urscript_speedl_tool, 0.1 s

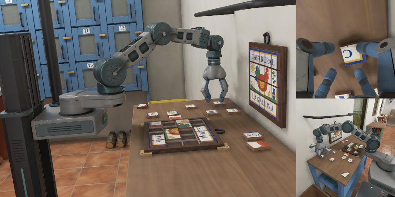R 293 365 1505, 0 100 0, 51 0 -86, 63, tips 0 -41 157, 41 0 158, 0 41 158, -41 0 157. Base. Camera 1224, -2 22 97, 100 8 0

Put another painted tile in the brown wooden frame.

speedl(in_tool([0.050, 0.023, 0.006, 0.00, 0.00, 1.29]), a=5)
rq_move(154)
set_thumb([0.000, 0.000, 0.000])
set_index([0.000, 0.000, 0.000])
set_middle([0.000, 0.000, 0.000])
set_ring([0.000, 0.000, 0.000])
set_base([0.000, 0.000, 0.00])
